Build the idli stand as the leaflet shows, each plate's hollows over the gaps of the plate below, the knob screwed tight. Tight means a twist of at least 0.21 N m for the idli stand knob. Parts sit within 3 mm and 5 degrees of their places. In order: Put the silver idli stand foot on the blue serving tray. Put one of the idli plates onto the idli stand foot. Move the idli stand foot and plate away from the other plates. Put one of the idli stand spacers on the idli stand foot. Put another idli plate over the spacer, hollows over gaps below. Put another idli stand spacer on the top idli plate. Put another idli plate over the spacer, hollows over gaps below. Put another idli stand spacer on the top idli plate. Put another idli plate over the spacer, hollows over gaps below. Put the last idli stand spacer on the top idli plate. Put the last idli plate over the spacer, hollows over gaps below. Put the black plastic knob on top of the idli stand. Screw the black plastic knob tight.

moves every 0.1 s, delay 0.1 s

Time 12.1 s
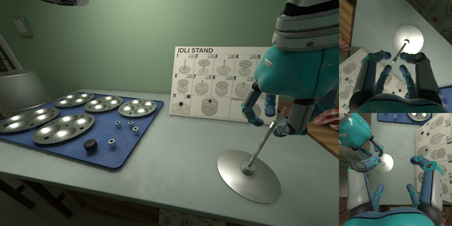C530 R574503307441580510567542561084t500451623i549500623m500549623r451500623e636489244 L549528291530594516475524406029t500521623i521500623m500479623r479500623e464474301 E510531

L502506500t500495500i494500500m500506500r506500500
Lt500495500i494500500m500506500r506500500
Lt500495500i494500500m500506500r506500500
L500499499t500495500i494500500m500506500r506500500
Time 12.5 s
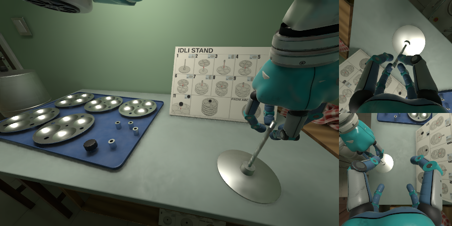C530 R574503307441580510567542561084t500451623i549500623m500549623r451500623e636489244 L550531291530594516475524406016t500515623i514500624m500486624r486500624e465476301 E510531

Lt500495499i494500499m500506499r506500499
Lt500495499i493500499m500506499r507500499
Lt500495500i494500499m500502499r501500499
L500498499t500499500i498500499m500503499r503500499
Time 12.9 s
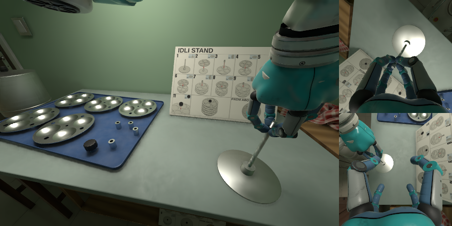C530 R574503307441580510567542561084t500451623i549500623m500549623r451500623e636489244 L550531291530594516475524406006t500509623i509500624m500490624r490500624e465476301 E510531

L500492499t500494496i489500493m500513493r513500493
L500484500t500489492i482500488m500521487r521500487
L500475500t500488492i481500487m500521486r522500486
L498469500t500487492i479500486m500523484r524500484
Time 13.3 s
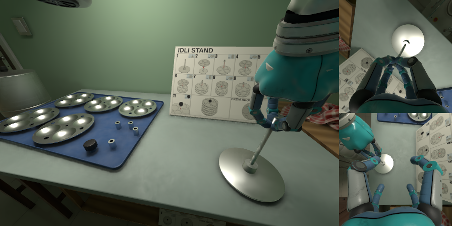C530 R574503307441580510567542561084t500451623i549500623m500549623r451500623e636489244 L550528291530594516475524406003t500507622i507500623m500491623r491500624e465474301 E510531

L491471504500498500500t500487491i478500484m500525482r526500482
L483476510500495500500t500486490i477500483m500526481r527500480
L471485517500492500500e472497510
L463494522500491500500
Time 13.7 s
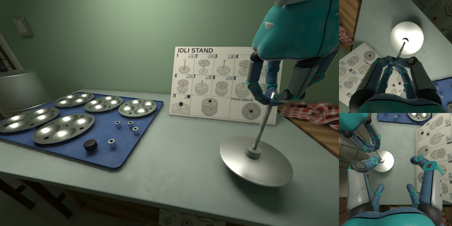C530 R574503307441580510567542561084t500451623i549500623m500549623r451500623e636489244 L545517295530594518480524405002t500506621i506500622m500491623r491500623e461468303 E510531

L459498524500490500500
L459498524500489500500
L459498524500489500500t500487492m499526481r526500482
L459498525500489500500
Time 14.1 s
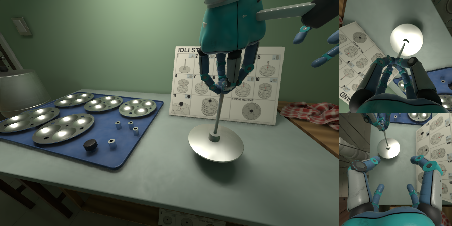C530 R574502307441580510567542561084t500451623i549500623m500549623r451500623e636489244 L527517306527594522495524403002t500506621i506500622m500491623r491500623e445468307 E510531

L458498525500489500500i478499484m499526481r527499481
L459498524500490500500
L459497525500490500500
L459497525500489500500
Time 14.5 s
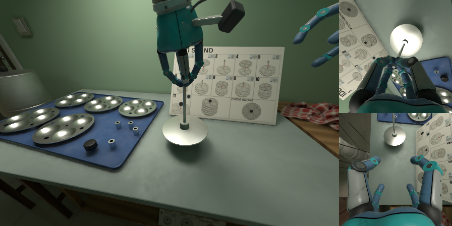C530 R574502307441580510567542561084t500451623i549500623m500549623r451500623e636489244 L509517317523594526510524403002t500507622i506500622m500492623r491500623e427468308 E510531

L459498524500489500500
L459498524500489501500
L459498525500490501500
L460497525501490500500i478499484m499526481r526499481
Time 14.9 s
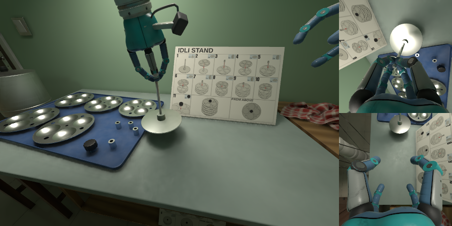C530 R574502307441580510567542561084t500451623i549500623m500549623r451500623e636489244 L491517328518594529525524406002t500507622i506500622m500492623r491500623e412468305 E510531

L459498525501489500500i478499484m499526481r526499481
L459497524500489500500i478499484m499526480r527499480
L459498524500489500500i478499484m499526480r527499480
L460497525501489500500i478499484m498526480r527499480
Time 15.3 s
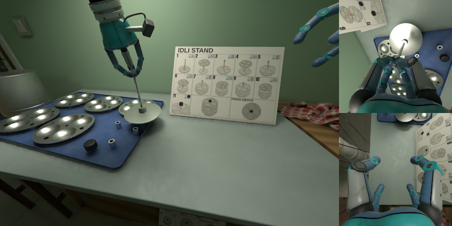C530 R574502307441580510567542561084t500451623i549500623m500549623r451500623e636489244 L473517339513594532540524412002t500507622i506500622m500492623r491500623e399467300 E510531

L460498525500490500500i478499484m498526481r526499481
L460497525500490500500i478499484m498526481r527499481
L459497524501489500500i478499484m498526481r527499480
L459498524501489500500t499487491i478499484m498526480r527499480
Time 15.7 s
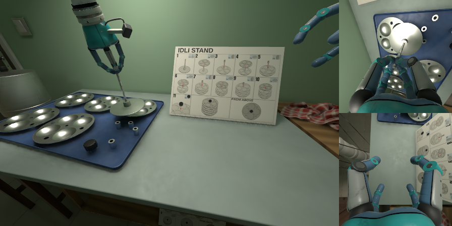C530 R574502307441580510567542561084t500451623i549500623m500549623r451500623e636489244 L455517351508594533554524419002t500507622i506500622m500492623r491500623e390466295 E510531

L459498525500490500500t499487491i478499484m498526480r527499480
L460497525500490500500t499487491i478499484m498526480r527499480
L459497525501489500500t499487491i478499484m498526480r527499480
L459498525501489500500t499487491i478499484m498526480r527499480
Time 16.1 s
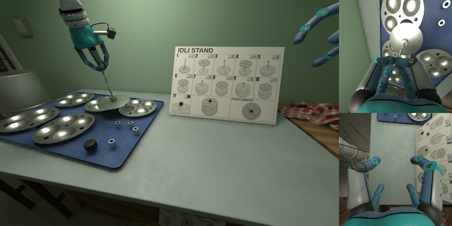C530 R574502307441580510567542561084t500451623i549500623m500549623r451500623e636489244 L437517362503594534566524429002t500507622i506500622m500492623r491500623e386466292 E510531

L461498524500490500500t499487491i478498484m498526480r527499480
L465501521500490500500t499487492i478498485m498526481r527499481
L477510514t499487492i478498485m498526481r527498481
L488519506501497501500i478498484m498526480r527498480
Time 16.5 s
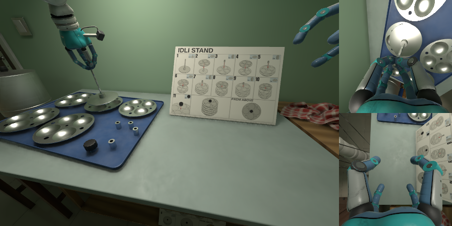C530 R574502307441580510567542561084t500451623i549500623m500549623r451500623e636489244 L421518372498594534576524439002t500507622i506500622m500492623r491500623e385467291 E510531

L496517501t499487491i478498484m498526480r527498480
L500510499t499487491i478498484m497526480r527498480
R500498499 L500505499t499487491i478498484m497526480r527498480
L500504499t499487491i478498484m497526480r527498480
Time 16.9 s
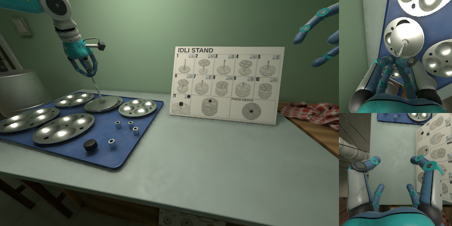C530 R574502307441580510567542561084t500451623i549500623m500549623r451500623e636489244 L419525373497594535576525440002t500507622i506500622m500492623r491500623e385470292 E510531

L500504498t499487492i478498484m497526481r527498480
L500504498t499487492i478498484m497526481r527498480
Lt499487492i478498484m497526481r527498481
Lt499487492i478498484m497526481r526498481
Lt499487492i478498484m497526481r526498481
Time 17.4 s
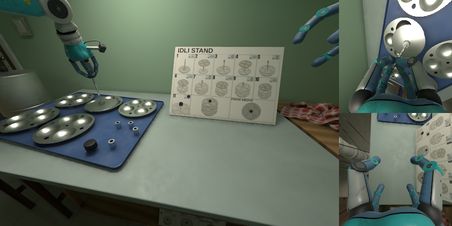C530 R574502307441580510567542561084t500451623i549500623m500549623r451500623e636489244 L419526373497594535576525441002t500507622i506500622m500492623r491500623e385471292 E510531

Lt499487492i478498484m497526480r526498481
Lt499487492i478498484m497526480r526498481
Lt499487492i478498484m497526480r526498481
Lt499490494i483498489m498521486r521498487
L499501498t500497498i494499497m499508496r508499496
L499499498t500501500i501500500m500499500r499500500
Lt500502500i502500500m500498500r498500500
L499499498t500503500i503500500m500497500r497500500
Lt500504499i503500499m500497499r496500499
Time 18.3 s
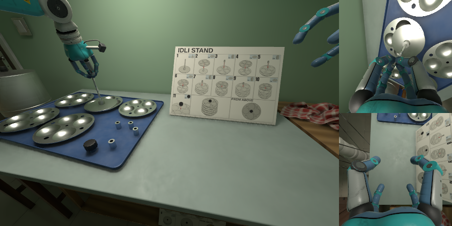C530 R574502307441580510567542561084t500451623i549500623m500549623r451500623e636489244 L419526373497594535576525441007t500509622i510500623m500489624r489500623e386471292 E510531

L499497499t500513501i513500499m500488499r488500500
L500492499t500512501i516500499r488500500
L500484499t500509501i512500500
L500477499i505500500
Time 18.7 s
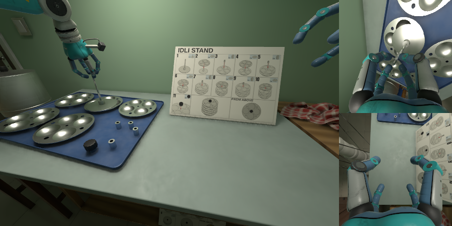C530 R574502307441580510567542561084t500451623i549500623m500549623r451500623e636489244 L419524373497594535576525441029t500521623i522500622m500479623r479500623e385471292 E510531

L500474499
L500477499t500501500i499500500
L500483499
L500490500
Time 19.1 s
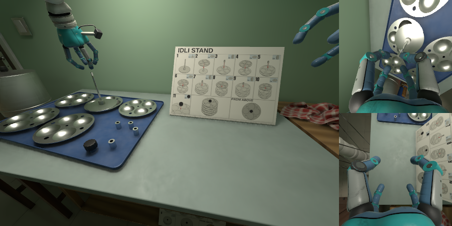C530 R574502307441580510567542561084t500451623i549500623m500549623r451500623e636489244 L419515373497594535576525440034t500523623i524500622m500477623r476500623e385467292 E510531

hold
hold
hold
hold
L499491499
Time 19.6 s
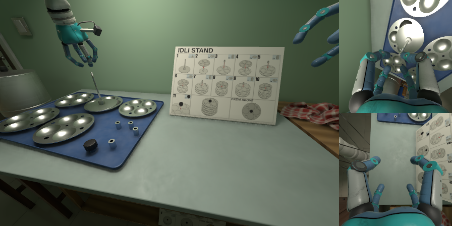C530 R574502307441580510567542561084t500451623i549500623m500549623r451500623e636489244 L419514373497594535576525440034t500523623i524500623m500476623r476500623e386466292 E510531

L499484499
L500483499
L500487498
L500492499
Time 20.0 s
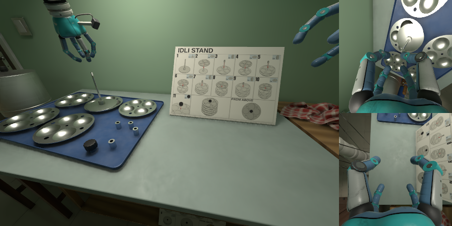C530 R574502307441580510567542561084t500451623i549500623m500549623r451500623e636489244 L419509373497594535576525440034t500523623i524500623m500476623r476500623e386464292 E510531

hold
hold
hold
B500500501
B500500505
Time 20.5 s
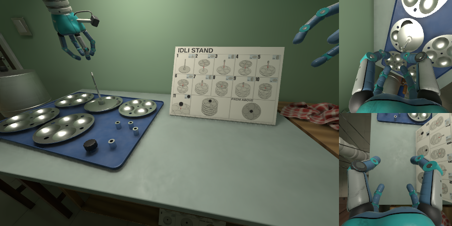C530 R574502307441580510567542561084t500451623i549500623m500549623r451500623e636489244 L419508373497594535576525440034t500523623i524500623m500476623r476500623e386463292 E510531

B499500512
B499500520
B499501526
R499499499 L498498498 B498502531
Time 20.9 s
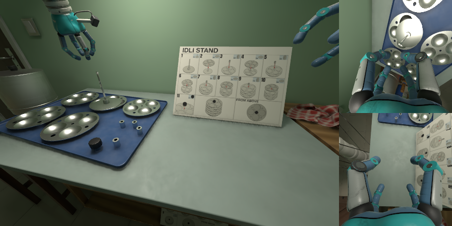C530 R574502307441580510567542561084t500451623i549500623m500549623r451500623e636489243 L419507373497594535576525440034t500523623i524500623m500476623r476500623e386463293 E510531

B498503537
B498504543
R499498500 B498505548
B497507554
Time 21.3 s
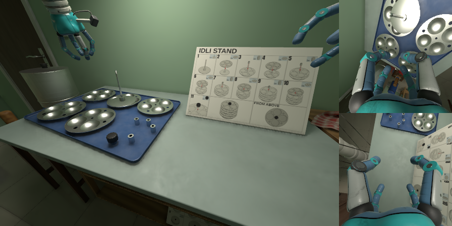C530 R574502307441580510567542561084t500451623i549500623m500549623r451500623e637490242 L419507373497594535576525440034t500523623i524500623m500476623r476500623e387463294 E510531

L499499500 B497508558
R500499499 B497510564
L499499499 B497512568
B498514573
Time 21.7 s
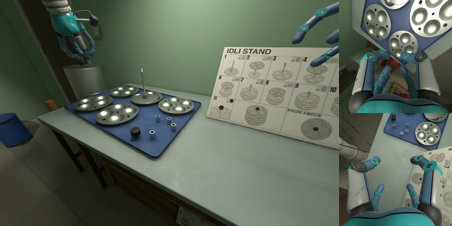C530 R574502307441580510567542561084t500451623i549500623m500549623r451500623e637490242 L418507373497594535576525440034t500523623i524500623m500476623r476500623e387463294 E510531

R499499500 L499499499 B498516579
B498519580
B499521585
B500523588
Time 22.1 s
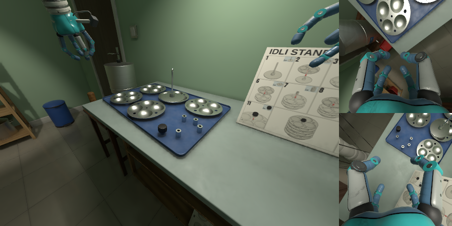C530 R573503307441580510567542561084t500451623i549500623m500549623r451500623e637490240 L418507373497594535576525440034t500523623i524500623m500476623r476500623e388463296 E510531

L499500501 B500526586
B500528583
R500498499 L500498499 B500531579
B499534578
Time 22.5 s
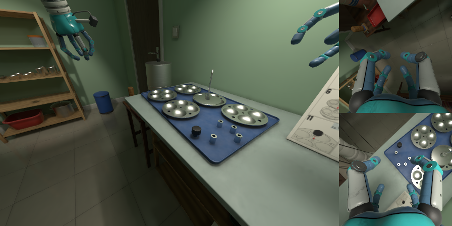C530 R573503307441580510567542561084t500451623i549500623m500549623r451500623e637490240 L418508373497594535576525440034t500523623i524500623m500476623r476500623e387463295 E510531

B499537578
B498540579
B498543576
B499546569
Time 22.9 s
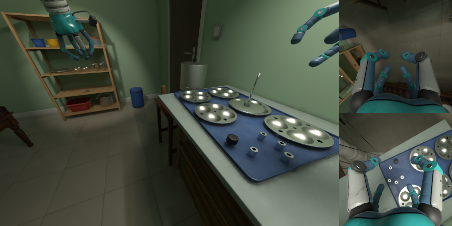C530 R573502307441580510567542561084t500451623i549500623m500549623r451500623e637490241 L418508373497594535576525441034t500524623i524500623m500476623r476500623e387463294 E510531

B498549569
B498552561
R500499499 L501499500 B498555554
B497558550
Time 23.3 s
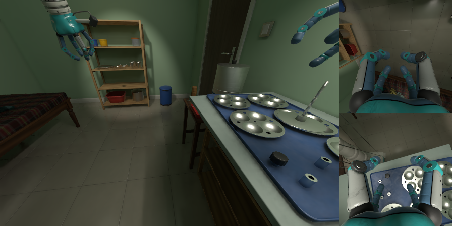C530 R573502307441580510567542561084t500451623i549500623m500549623r451500623e637490240 L418508373497594535576525440034t500523623i524500623m500476623r476500623e387463294 E510531

B497560545
B496563545
B496565540
B496567532
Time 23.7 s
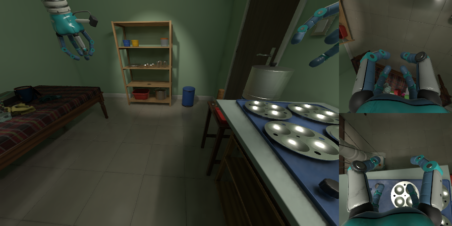C530 R573502307441580510567542561084t500451623i549500623m500549623r451500623e636490242 L418508373497594535576525440034t500524623i524500623m500476623r476500623e387463294 E510531

L501498500 B496570527
B496572520
B496573515
B495574522
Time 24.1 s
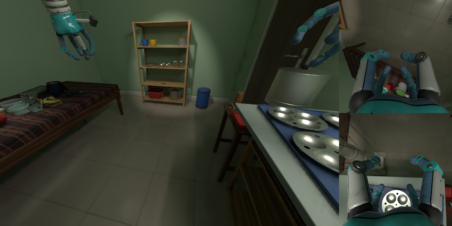C530 R573503307441580510567542561084t500451623i549500623m500549623r451500623e636489245 L418508373497594535576524440034t500524623i524500623m500476623r476500623e385463290 E510531

L500496497500500500500 B495573538
L497498498 B497573545
R497499501 B500574533
B503575507
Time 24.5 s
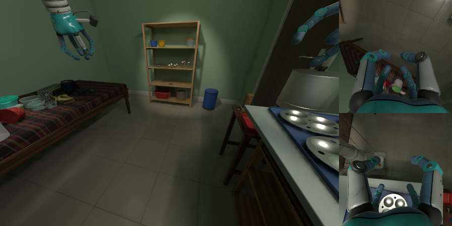C530 R573502307441580510567542561084t500451623i549500623m500549623r451500623e637490241 L418507373497594534577524440034t500524623i524500623m500476623r476500623e388463295 E510531

L505498499 B508576483
R504498496 L507496497 B514576484
B526575490
B537574482
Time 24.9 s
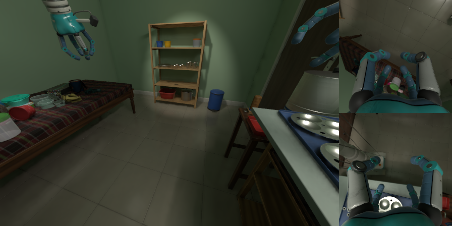C529 R573502307441580510567542561084t500451623i549500623m500549623r451500623e636490244 L418507373497594535576525440034t500524623i524500623m500476623r476500623e386463292 E510531

B546573480
R503500500 B555572479
B561571478
L499499500 B567570477
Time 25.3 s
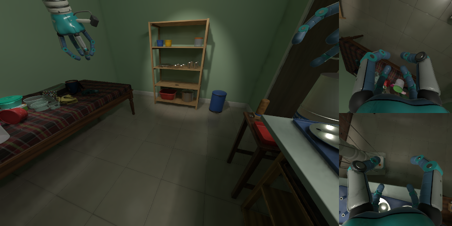C530 R573502307441580510567542561084t500451623i549500623m500549623r451500623e636490242 L418507373497594535576524440034t500524623i524500623m500476623r476500623e385463289 E510531

B571569477
B573568477
B573567477
B572566477
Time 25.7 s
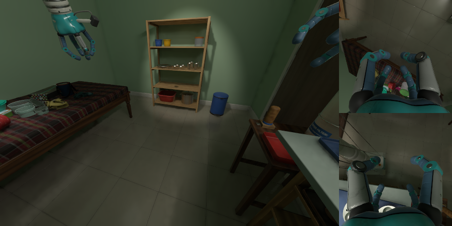C530 R573502307441580510567542561084t500451623i549500623m500549623r451500623e635489240 L419508373497594534576524440034t500524623i524500623m500476623r476500623e385463288 E510531

B569564477
B564564477
B558563476
B550562476
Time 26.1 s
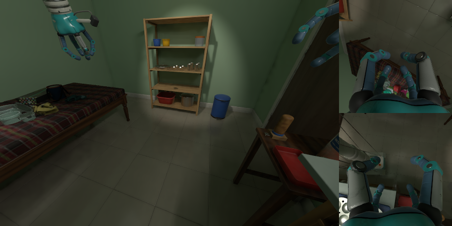C530 R573503307441580510567542561084t500451623i549500623m500549623r451500623e636489241 L419508373497594534576524440034t500524623i524500623m500476623r476500623e385463288 E510531

R500498497 B541562476
B530561476
B520561476
hold
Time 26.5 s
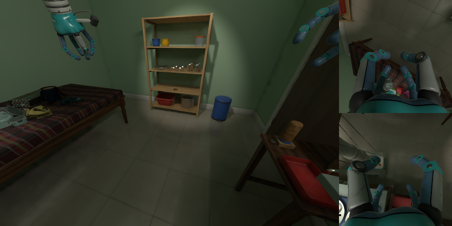C530 R573503307441580510567542561084t500451623i549500623m500549623r451500623e636489243 L419508373497594534576524440034t500524623i524500623m500476623r476500623e386463290 E510531

hold
hold
hold
L496500500
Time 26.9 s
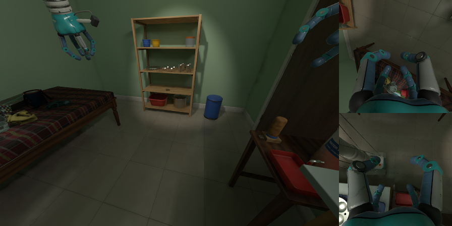C530 R574503307441580510567542561084t500451623i549500623m500549623r451500623e636490244 L419507373497594534576525440034t500524623i524500623m500476623r476500623e386463292 E510531

R498498499
hold
hold
hold
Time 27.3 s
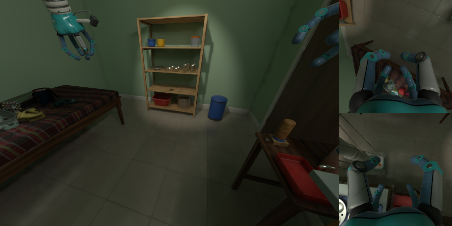C530 R573503307441580510567542561084t500451623i549500623m500549623r451500623e636490244 L418507373497594534576524440034t500524623i524500623m500476623r476500623e385463291 E510531

R499498498
R500498498 B500500502
B501499501
B505500490
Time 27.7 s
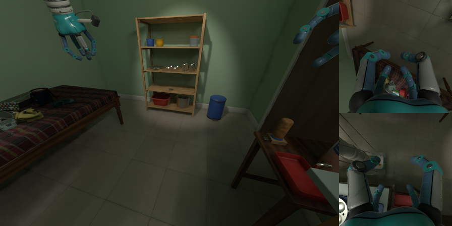C530 R573503307440580510567543561084t500451623i549500623m500549623r451500623e636489242 L418508373496594534576525440034t500524623i524500623m500476623r476500623e387463294 E510531

B508500473
R504502503 B507501468
L501498499 B507500465
B506498463
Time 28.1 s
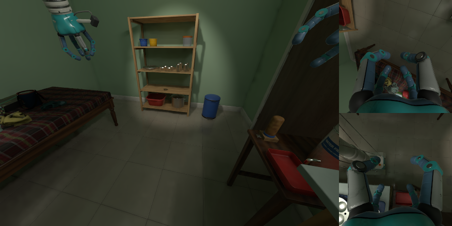C530 R574503307441580510567542561084t500451623i549500623m500549623r451500623e635489245 L419508373497594534576524440034t500524623i524500623m500476623r476500623e385463289 E510531

B506497459
B507495454
L501499501 B508494448
B508492446
